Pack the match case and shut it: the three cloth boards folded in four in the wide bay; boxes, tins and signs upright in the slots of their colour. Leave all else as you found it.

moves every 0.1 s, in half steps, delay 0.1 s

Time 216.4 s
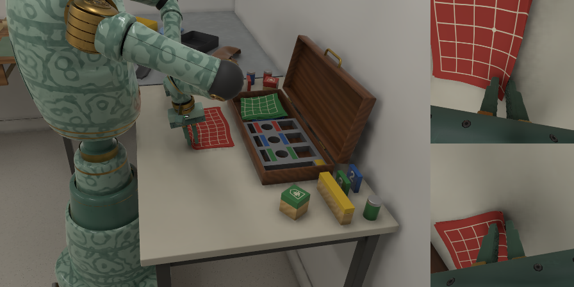C534 R485682517519598502403519485027e506598458 L475682572519598502403519485027e454598635

R489462494500500500505 L490462499500498500506
R487448492 L486450496500496500500
R488450486499502504500 L489452493499488504500
R495462477499502506500 L497466492497478506500
R500472472499504508500 L505478491497472508503
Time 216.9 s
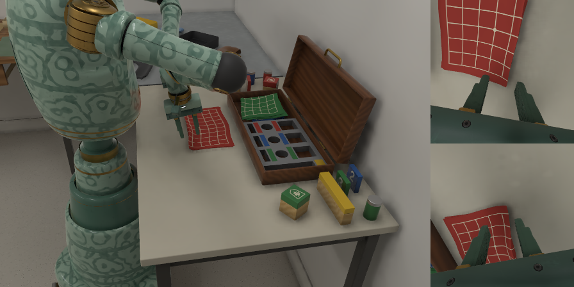C534 R482673515518598503403518486040e508593457 L472673571518598503403518481041e455593637

R502476470499504510500 L509484493497470510500
R504478468499504510500 L509486491495468509500
R504478468499504510500 L507486491495468509500
R502478468499504510500 L507486491495468509504
R502478470499504510500 L509486493495468507500
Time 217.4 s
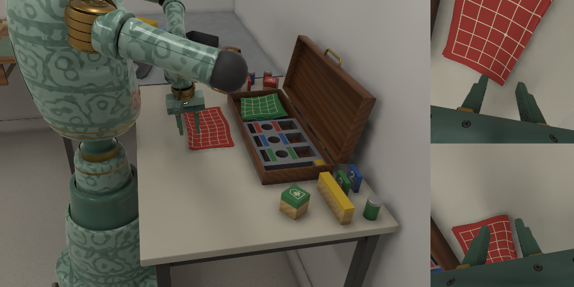C534 R483666508510600502401510489040e507587446 L474668569509600503411509455044e456594636

R504478470497504510500 L509486491495468507500
R504478470497502510500 L507486491497470510500
R504480466499504510500 L509488489497470508503
R507484463499504506500 L514492484498468504500
R509488461500506502500 L517498480498468502500
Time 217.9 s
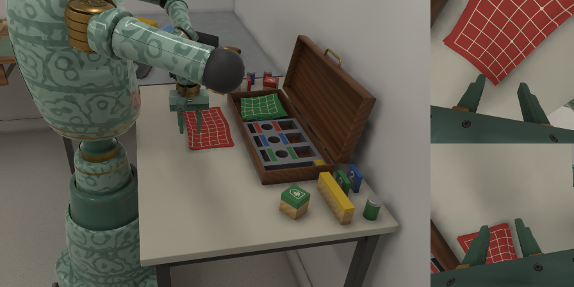C534 R484660499500600500400500493040e503581432 L477665566501600500429501430051e457596633

R511490461500506500500 L519502478498468500500
R513490461500506500500 L519504478500468500503
R513490461498506500500 L519504476500466500500
R513490461498506500500 L521504477500466500500
R513490459500506500500 L521504477500468500500
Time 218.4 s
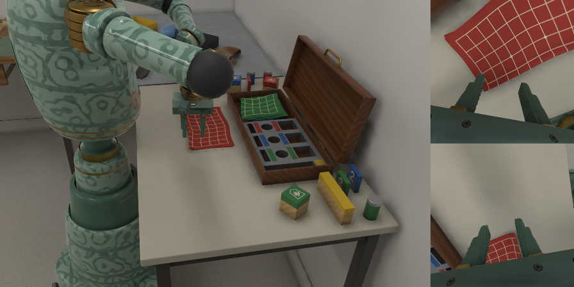C534 R487658488500600500400500498040e496578420 L482665560500600500453500412054e460600627

R513492459500506500500 L521502477500468498500
R513492459500506500500 L519502476500468498500
R515490462500506500500 L519504478500468500503e513506477
R513490461500506500500 L519504476498468500500e515502476
R513490459498506500500 L521504477500466498500e517496476
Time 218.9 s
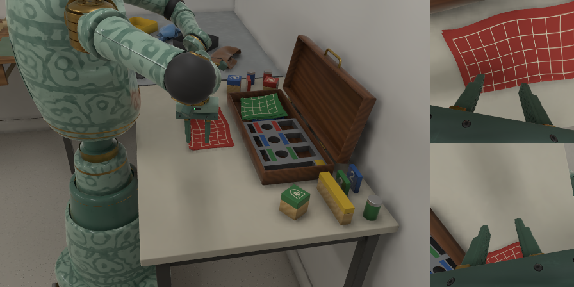C534 R490656479500600500400500503040e489576411 L487666555500600500477500403057e463603622

R513490459498506500500 L521504477500468498500e517492474
R513490461500506500500 L519504478500468500503e515494476
R513492463500506500500 L519502478498470500500
R510492469500506500500 L516502482500474500500
R507494477 L512502487500482500500
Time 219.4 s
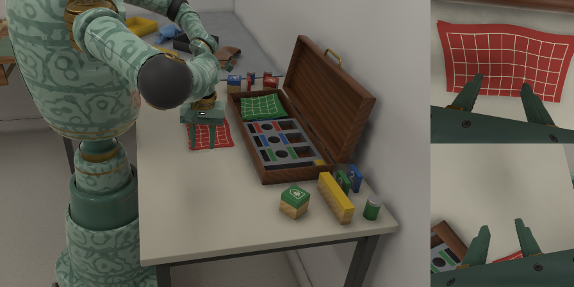C534 R494653469500600500400500508040e479573403 L492668549500600500507500400060e466602616

R504496486 L505500493500490498500
hold
hold
hold
hold
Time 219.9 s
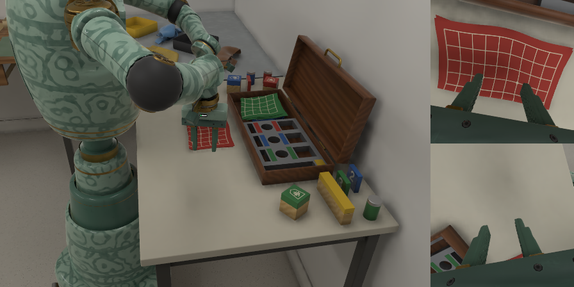C534 R495653466500600500400500509040e475573400 L494668547500600500516500401060e467603613

L500506500
L500512502500498500504e500500500
L500522502e500504498
L500528500
L498534500500498500500
L500534500
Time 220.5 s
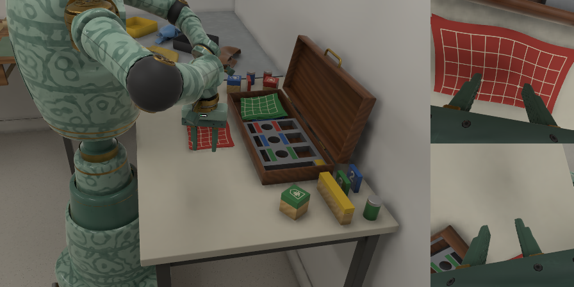C534 R495653466500600500400500509040e475573400 L494673547500600500516500401064e467605612

L500536502500498500500e495512493
L500538502500498500503e499506494
L500536502e499508494
L500532500498500500495e495514493
L500524500
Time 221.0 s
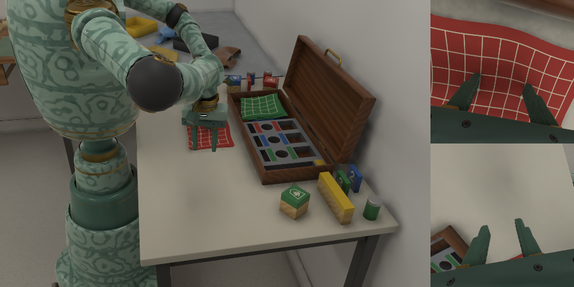C534 R495653466500600500400500509040e475573400 L494682548500600501518501402067e466607611

L500516500
hold
hold
hold
hold
hold
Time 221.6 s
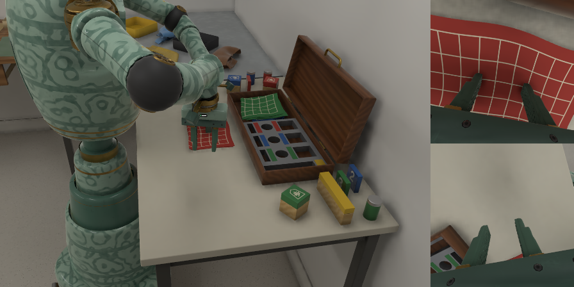C534 R495653466500600500400500509040e476573401 L494685548500600500518500402062e465609610

L500504500500500500490
hold
hold
hold
L500504500500500500490
hold
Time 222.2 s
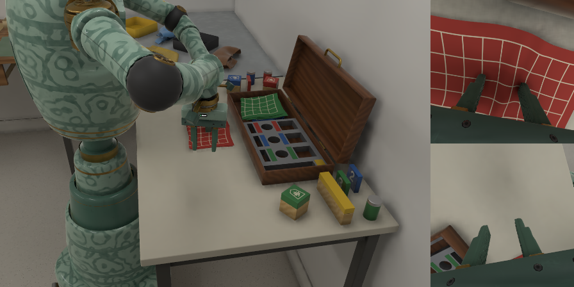C534 R495653466500600500400500509040e476573400 L494685548500600500518500402052e465609610

L500504502500500500497
L500504502500500500490
hold
L498504500500500500497
hold
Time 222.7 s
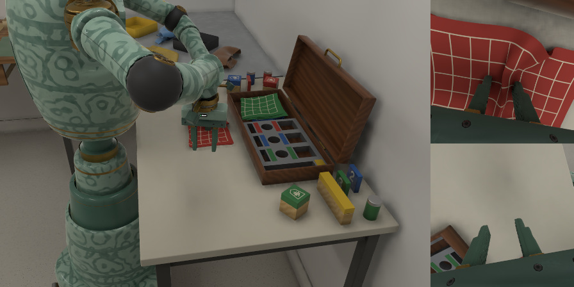C534 R495653466500600500400500509040e475573400 L494685548500600500518500402033e465609610

hold
L498504502500500500490
L498504502500500500490
hold
L500504502500498500490
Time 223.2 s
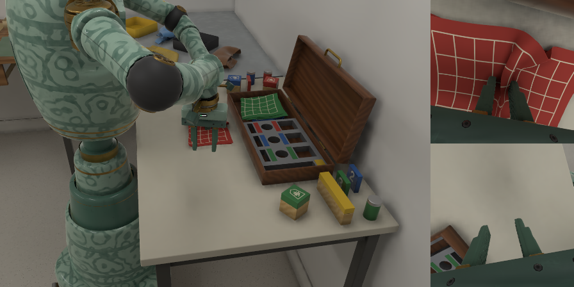C534 R495653465500600500400500509040e475573400 L494685547500600500518500402021e465609610

hold
hold
L500504500500500500494
L500504500500500500494
hold
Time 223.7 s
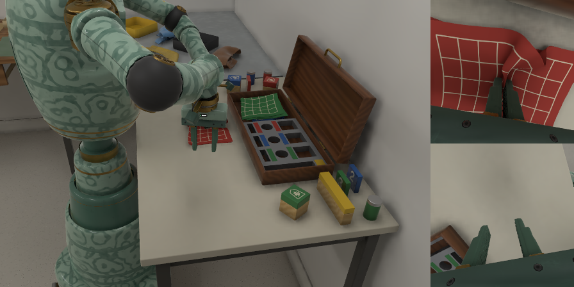C534 R495653466500600500400500509040e475573400 L494685547500600500519500402004e465609610

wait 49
L500496502
L498486502
L500468500
L500452500
L500444500
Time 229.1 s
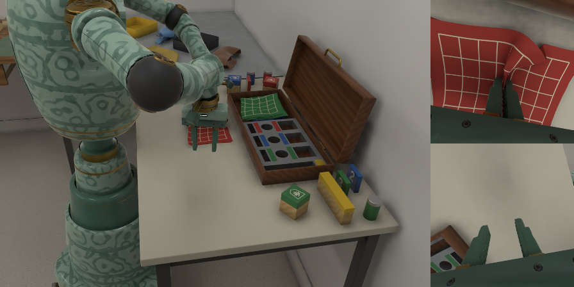C534 R495653466500600500400500509040e475573400 L494682548500600499518499402004e466607611

L498442500
L498440500
L500440500
L500438498
L500440498
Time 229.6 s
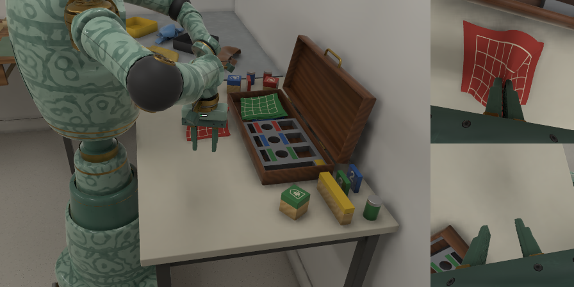C534 R495653466500600500400500509040e475573400 L494665548500600499519499402004e469597614

L502440498
L502440496
L505440495
L505442495
L505444495
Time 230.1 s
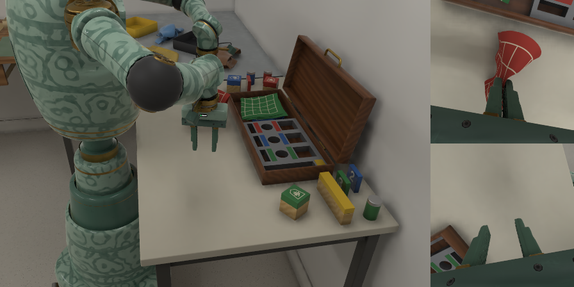C534 R495653466500600500400500509040e475573400 L495651547500600500518499402004e471590615

L505446495
L502458496
L502474498
L500488500
hold
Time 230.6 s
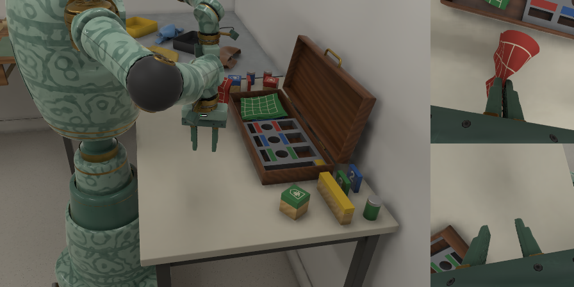C534 R495653466500600500400500509040e476573400 L496639546500600500518500402004e473582614

hold
hold
hold
hold
hold
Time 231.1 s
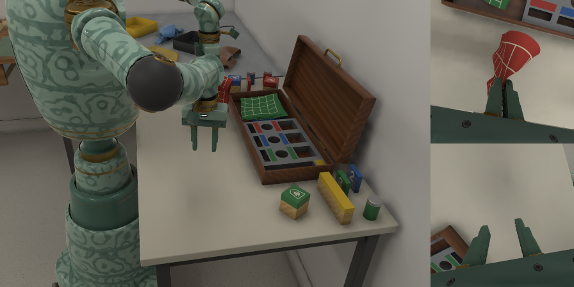C534 R495653466500600500400500509040e475573400 L496639546500600500518500402004e473582614

hold
hold
hold
hold
hold
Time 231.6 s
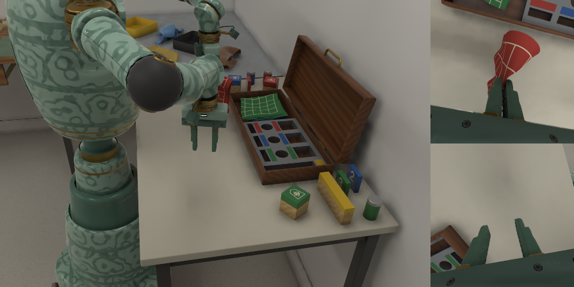C534 R495653466500600500400500509040e475573400 L496639546500600500518500402004e473582614

hold
hold
hold
hold
hold
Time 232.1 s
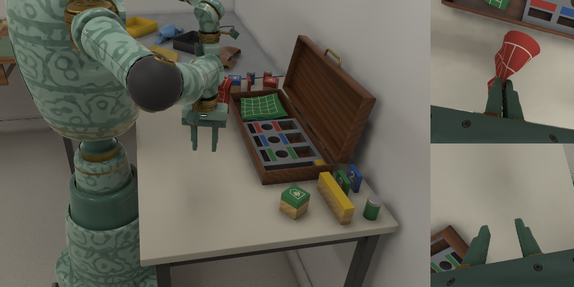C534 R495653466500600500400500509040e475573400 L496639546500600500518500402004e473582614

hold
hold
hold
hold
L500498500500498500500 B500500499
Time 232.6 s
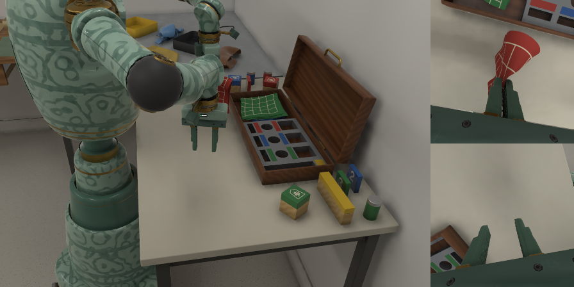C534 R495653466500600500400500509040e475573400 L496639546500600500518500402004e473582614

L500498502 B500500498
L498498504 B500500497
L497500508500498500500 B500500495
L497500510 B500500493
L497500510500496500500 B500500492
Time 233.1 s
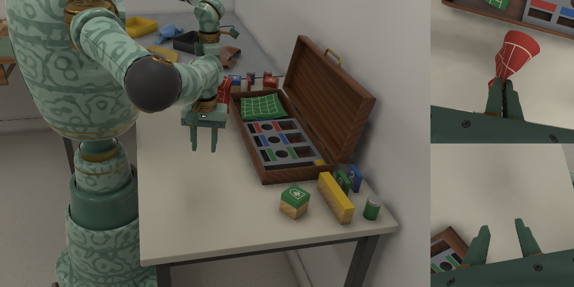C534 R494653465500600500401500510040e474573400 L496639546500600500519500402004e474582615

L494498511500496500500 B500500491
L494498513500496500500 B500500489
L494500515500496500500 B500500487
L494500517500494500500 B500500486
L493500519500494500500 B500500485
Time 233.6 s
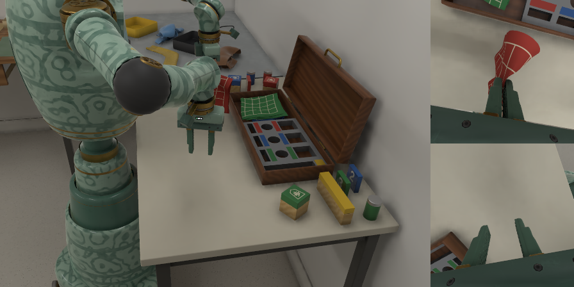C534 R492653461500600500401500515040e469573397 L496639546500600500518500402004e476583615

L495498522500494500500 B500500484
L493500523502492500500 B500500483
L493500523502492500500 B500500482
L493500523500492500500 B500500480
L491498525500492500500 B500500479
